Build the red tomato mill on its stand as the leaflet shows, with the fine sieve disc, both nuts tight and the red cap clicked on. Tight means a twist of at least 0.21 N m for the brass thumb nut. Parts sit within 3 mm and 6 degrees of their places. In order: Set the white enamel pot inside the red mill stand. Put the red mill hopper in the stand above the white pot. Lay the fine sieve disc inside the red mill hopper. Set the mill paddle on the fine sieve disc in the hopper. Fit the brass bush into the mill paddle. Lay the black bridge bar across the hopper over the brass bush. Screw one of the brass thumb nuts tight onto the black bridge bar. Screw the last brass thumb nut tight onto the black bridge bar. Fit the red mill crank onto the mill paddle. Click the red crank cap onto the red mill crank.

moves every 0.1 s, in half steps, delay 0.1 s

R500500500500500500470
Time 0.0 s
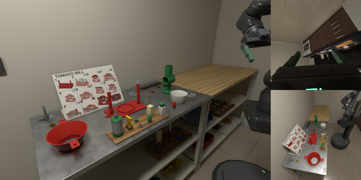C521 R632529392497565424599490487110e723460429

R493500500503498501500
R482502501508496502500
R468504500515490505500
R453506499523486508500
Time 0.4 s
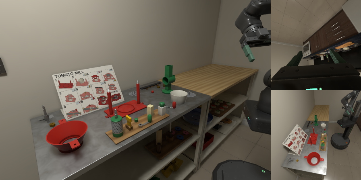C521 R629529392498569427599492489084e721460430

R441506497527486510500
R439506498528484512500
R437506499528484512500
R437506499527484515500
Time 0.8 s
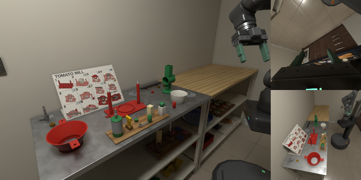C521 R617531392500582442600501501080e708457432

R437506499525484516500
R437504499526484517500
R435504498524484518500
R436502497523482519500
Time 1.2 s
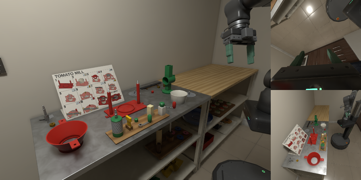C521 R603532391496591460598511515080e696456430

R435504498523482519500
R433504499523482519500
R429502497523482519500
R426502496521480520500
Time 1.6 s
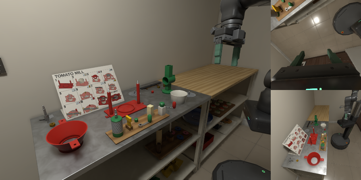C521 R588533391488596475593520531080e685456426

R424502495520478519500
R422502496520476519500
R419502496519476517500
R416502495518476515500
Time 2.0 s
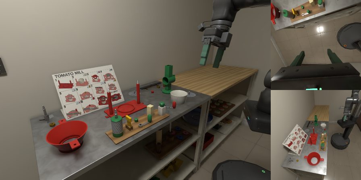C521 R570534390478597487582526551080e673457420

R414502494520474514500
R411502494519474512500
R411500494519472510500
R409500495520472507500
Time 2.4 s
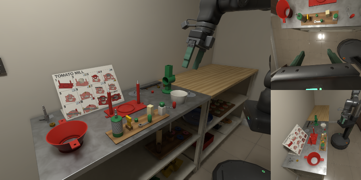C521 R550534388471596495568524569080e658461414

R411502494519472505500
R411502494519472505500
R411500494519472505500
R411500494519472505500
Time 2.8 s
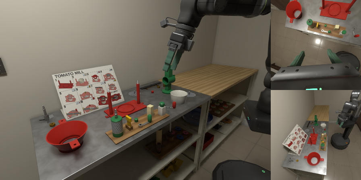C521 R530535386468595503550514585080e641470406

R414502494520474507500
R416502495518474508500
R431500496514478508500
R451502496510484506500
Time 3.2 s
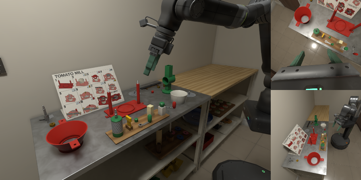C521 R511536385463592509531503595080e624483400

R475500496505492504500
R493498500502498503500
hold
hold
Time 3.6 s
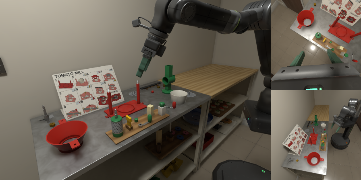C521 R505536384460591511526500597080e619489398

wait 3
R505496501
hold
hold
R504498502500498500460
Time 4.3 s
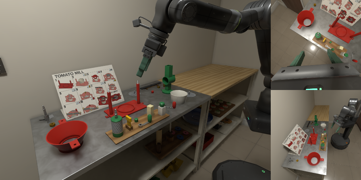C521 R505536384460591511526500597080e619488398

R514506513500496500460
R526514529500496500460
R543524547501494497500
R554534559502490496500
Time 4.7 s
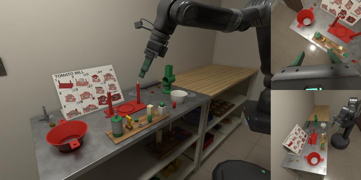C521 R508538387460591510524500597080e622485401

R560540569502488496477
R564544572502488496500
R565544573502488496500
R565544573502486496500
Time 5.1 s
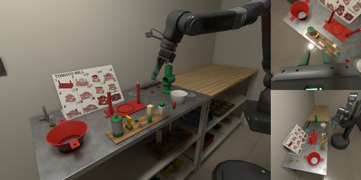C521 R520547401461592508516498599040e633474409

R565544573505488497500
R565544573505488497500
R564542572502488496500
R565544573502488496500
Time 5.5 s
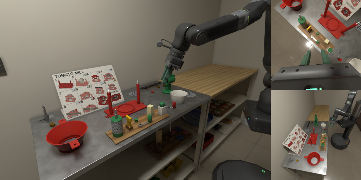C521 R534557417463592507506495600036e642468417

R565544573505488497500
R563544574505488497500
R562544573502488496500
R562544573503488498500
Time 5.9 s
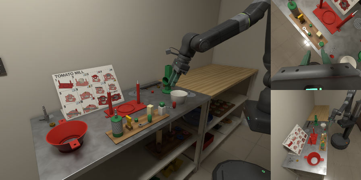C521 R548567433464593506496492600036e648464423

R565544573505488497500
R565544573505488497500
R564544572503488498500
R562544573503488498500
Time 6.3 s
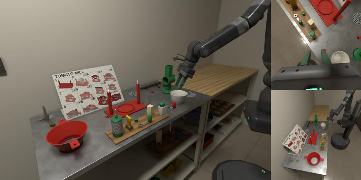C521 R561577449465594505486490598036e651463429

R563544574505488497500
R562544573505488497500
R559546567503488498500
R552548558503490498500
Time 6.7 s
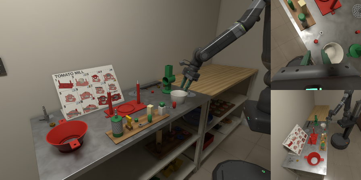C521 R575587465466594504476487596036e651463436

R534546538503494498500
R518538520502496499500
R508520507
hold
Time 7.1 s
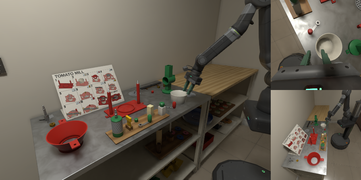C521 R583597474467594503471486595036e646466442

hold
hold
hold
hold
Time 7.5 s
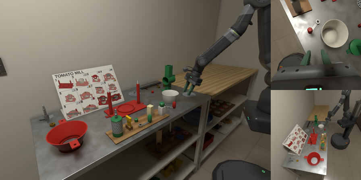C521 R583598475467594504471486595036e646466442

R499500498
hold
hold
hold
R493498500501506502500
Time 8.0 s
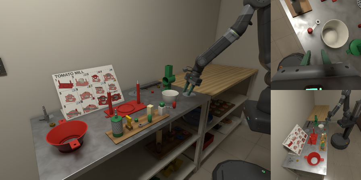C521 R583598474467594504471486595036e646466442

R479498500501514502500
R466498501500522500500
R454496501500528500500
R448496502501532502500
